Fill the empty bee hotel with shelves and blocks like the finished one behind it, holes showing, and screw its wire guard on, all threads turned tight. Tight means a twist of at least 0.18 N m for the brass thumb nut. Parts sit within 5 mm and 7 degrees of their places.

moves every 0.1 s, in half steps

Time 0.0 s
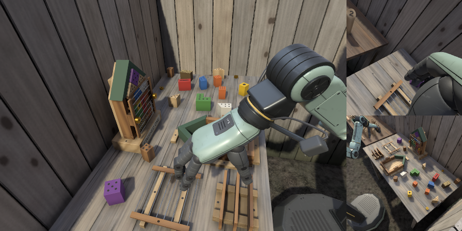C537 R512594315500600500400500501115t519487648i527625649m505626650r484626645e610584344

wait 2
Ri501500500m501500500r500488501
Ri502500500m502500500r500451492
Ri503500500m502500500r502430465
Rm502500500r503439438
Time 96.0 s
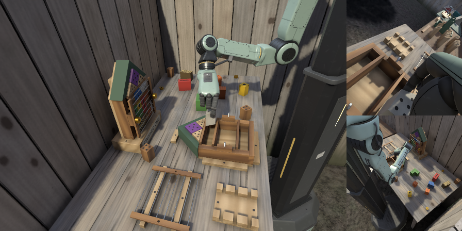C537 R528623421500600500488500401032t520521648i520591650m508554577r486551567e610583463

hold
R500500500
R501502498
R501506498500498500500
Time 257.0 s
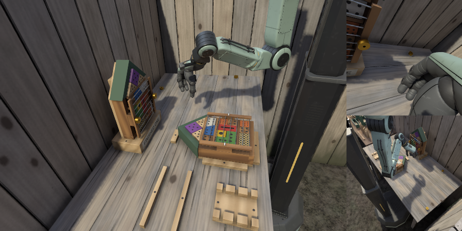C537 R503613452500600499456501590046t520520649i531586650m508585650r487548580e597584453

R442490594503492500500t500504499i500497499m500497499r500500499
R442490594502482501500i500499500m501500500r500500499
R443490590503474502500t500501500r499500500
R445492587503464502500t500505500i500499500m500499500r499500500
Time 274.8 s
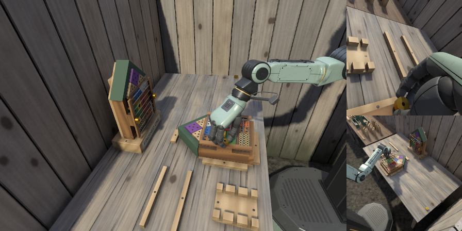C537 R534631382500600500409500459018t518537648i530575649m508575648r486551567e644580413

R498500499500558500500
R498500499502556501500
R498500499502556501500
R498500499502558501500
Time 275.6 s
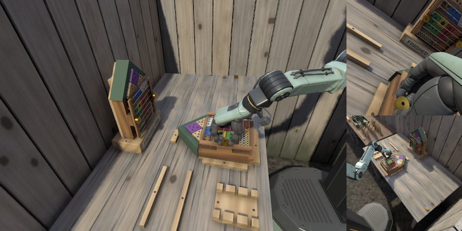C537 R534631382500600499412500547018t519537648i530575650m508574648r486551567e644579406

R498502499503570500500
R499500502501574498500
R499500502501578498500
R499500502501580498500
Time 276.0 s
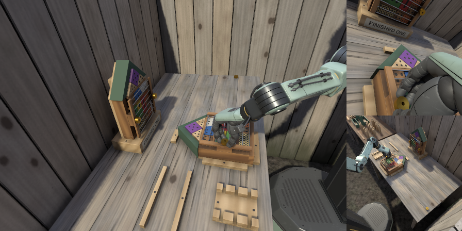C537 R534631382499600500451500587018t519537648i530575650m508574648r486551567e632573397

R499500502500578500500
R499500502498576499500
R499500502500570497500
R499500502500560497500
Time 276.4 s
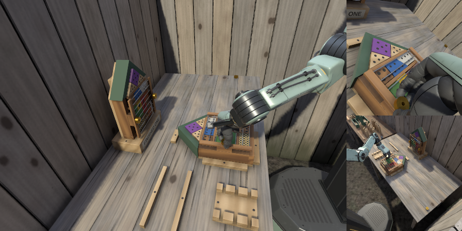C537 R534631382499600500504500600018t519537648i530575650m508574648r486551567e616561389

R500500503500552497500
R502500501500548497500t501507498i500496499m500498500
R502500501498538499500t500503500i500499500m500499500
R502500501498524499500t500499500i500501500m500501500
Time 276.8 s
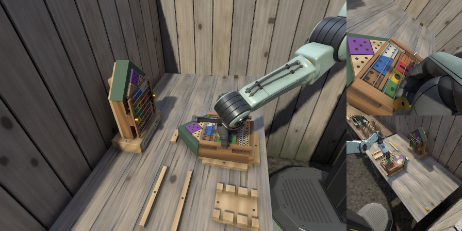C537 R534631382499600500535500594019t519536649i531575650m508574648r486551567e603548385

R502496501498498499500
R500494500500474500500i500501500m500501500
R500492500500466500500t500500499i500501500m500502500
R502490501500462500500t500498500i500503500m500504500
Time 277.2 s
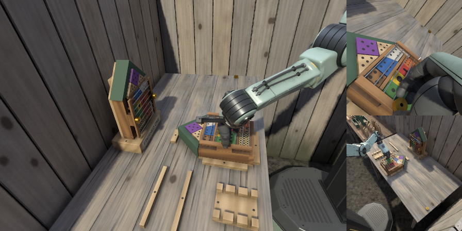C537 R534630382500600500518500598023t519535648i530577650m508576648r486551567e607553387

R502494501500452500500t500496500i500504500m500505500
R500500500500440500500m500502500
R500502500502432501500r500499501
R500502500500426503500i500501500m500501501r500498506
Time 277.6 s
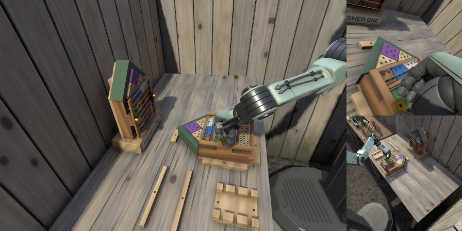C537 R534629382501600500479500598030t519531648i530580650m508580648r486551568e621566391

R500500500499422502500i500501500r500497508
R502500501499420502500t500499500i500501500m500502501r500498509
R500502500499420502500r500499506
R500502500499424502500i500501500r500500504
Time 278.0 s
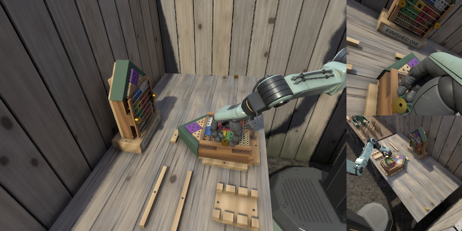C537 R534629382501600500422501563032t519530648i530582650m508581649r487548578e637576401

R500500500499430502500
R500500500499434502500
R498500499499436502500r500500501
R498500499499438502500
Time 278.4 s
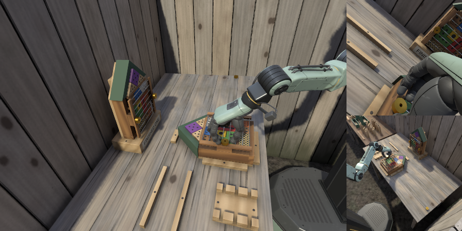C537 R534629382500600501402500517032t519530648i530582650m508581649r487548579e645580408

R500502500499442502500m501501500
R499500502497442500500
R500502500497444500500
R498500499497444500500
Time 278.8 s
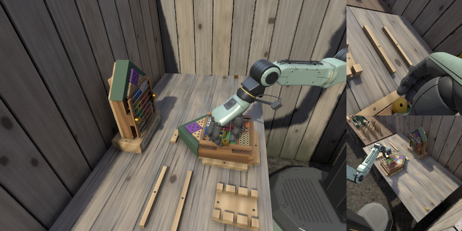C537 R534630382500600500403500474033t519530648i530582650m509582649r487548580e646581412

R498500499500442500500
R499500502500442500500
R499500502498440499500
R499500502498438499500
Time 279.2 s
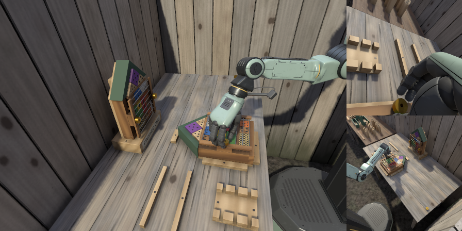C537 R534629382500600500425500434033t519530648i530582650m509582649r487548580e640579414

R499500502500436500500
R500500500500432500500
R500500500500428497500
R500500500500424497500
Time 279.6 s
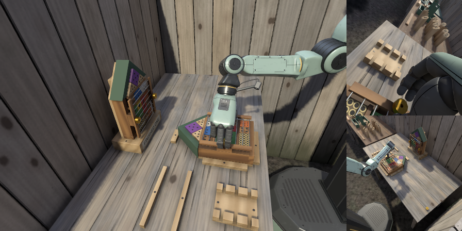C537 R534630382499600500469500405033t519530648i530582650m509582649r487548580e627573416

R497498500500422500500
R499498502501426498500
R500498500501430498500
R501500498500436497500t500502500i500499500m500498500
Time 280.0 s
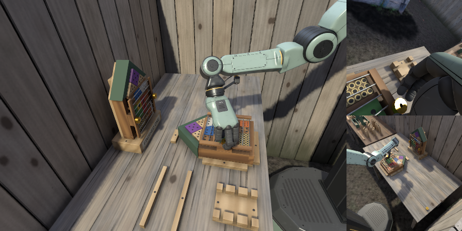C537 R534630382499600500517500402033t519530648i530582650m509582649r487548580e609561415

R501502498501450498500t500505500i500495500m500495500
R500504500501462498500t500509500i500492500m500491500
R500506500500466500500t501500500i500499500m499500500
R500504500500468500500t501503499i500500499m499500499r500500499
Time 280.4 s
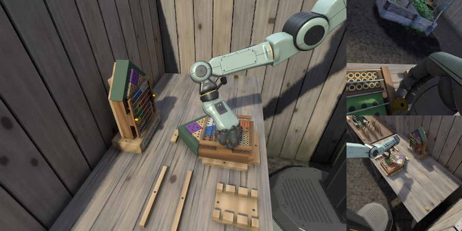C537 R534631382500600499549500413022t519535649i530576650m508576650r487548580e597549413

R500504500500478500500t501507498i500500499m499499499r500500496
Rt501511497i500496499m500496498
Rr500500496
Rt500510498i499497500m500496499r500500497
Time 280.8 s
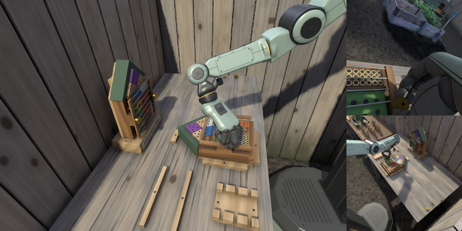C537 R534631382500600499557500418020t521537648i531575649m508576648r487548575e592543411

R501498498501504498500r500500497
R502498497501516498500r500500497
R502498497502528501500t500511497i500497499m500495499r500501497
R502496497500536500500i500496499r500501497
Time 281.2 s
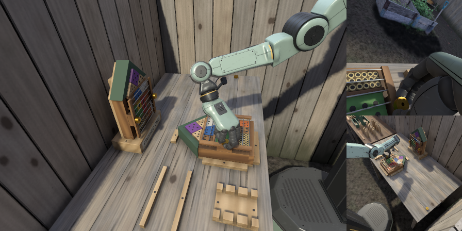C537 R534631382500600500545501411019t520537648i530575649m508575649r487549571e597549412

R502496497500540500500t501512497r500501497
R500496497500548500500r500501497
R501496498500558500500i500498499r500501498
R502496497499566502500r500502499
